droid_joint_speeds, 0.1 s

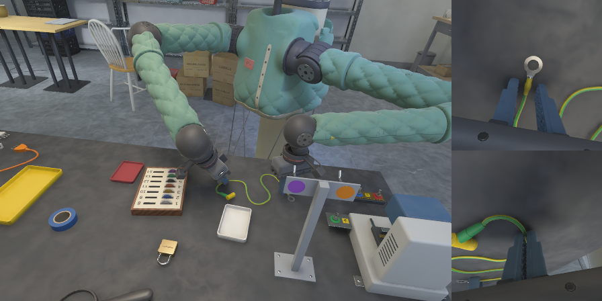R joints 100 -7 -110 75 -44 78 -103, 639 333 16, -49 5 -87, -11 -99 1, 3. L joints -24 92 19 131 88 -85 -71, 519 487 12, 0 0 -100, 92 -38 0, 22. Torso joints 509. Camera 1054 768 560, -56 -59 -58, -74 67 4

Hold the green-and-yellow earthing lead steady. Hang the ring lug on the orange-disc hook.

[0.00, 0.00, 0.00, 0.00, 0.00, 0.00, 0.00, 1.00, 0.00, 0.00, 0.00, 0.00, 0.00, 0.00, 0.00, 1.00, 0.000]
